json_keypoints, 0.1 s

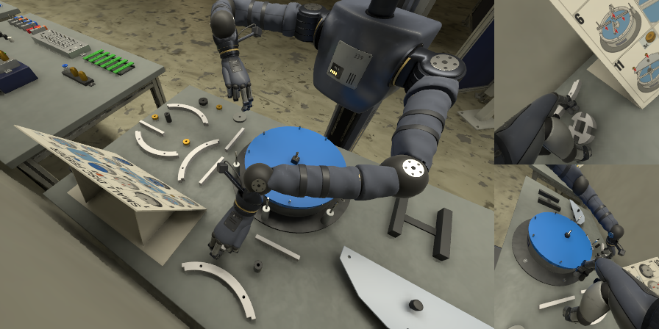R 440 -151 172, 0 0 -100, 26 97 0, 58, tips 15 10 124, 24 83 125, 6 83 125, -10 40 66, -21 39 60. L 720 156 24, 0 0 -100, -98 -21 0, 70, tips 15 -4 124, 23 -90 125, 6 -90 125, -10 -40 66, -21 -39 60. Base. Camera 812 346 641, -38 -47 -80, -79 61 1
{"right": {"points": [440.1, -150.2, 292.1, 429.6, -188.0, 172.2, 449.8, -113.0, 171.9], "thumb": [14.8, 10.4, 124.4], "index": [23.5, 83.1, 125.2], "middle": [6.0, 83.1, 124.9], "ring": [-9.9, 39.8, 66.0], "little": [-21.1, 38.7, 60.0]}, "left": {"points": [720.6, 155.8, 143.9, 675.9, 146.3, 24.1, 764.3, 165.5, 23.8], "thumb": [14.6, -4.2, 124.2], "index": [23.5, -89.9, 125.5], "middle": [6.1, -89.5, 125.2], "ring": [-9.7, -40.3, 65.8], "little": [-21.5, -38.8, 59.5]}, "base": [0.0, 0.0, 0.000]}

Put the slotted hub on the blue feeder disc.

{"right": {"points": [440.0, -150.2, 292.1, 429.5, -188.2, 172.2, 449.8, -112.9, 172.0], "thumb": [14.9, 10.7, 124.4], "index": [23.5, 83.3, 125.2], "middle": [6.6, 82.5, 124.7], "ring": [-10.0, 39.8, 65.8], "little": [-20.8, 38.6, 60.1]}, "left": {"points": [720.7, 155.8, 138.7, 685.7, 148.4, 18.9, 754.8, 163.4, 18.6], "thumb": [14.6, -17.2, 124.2], "index": [23.5, -78.9, 125.5], "middle": [6.1, -77.5, 125.2], "ring": [-9.8, -40.2, 65.7], "little": [-21.3, -38.8, 59.5]}}
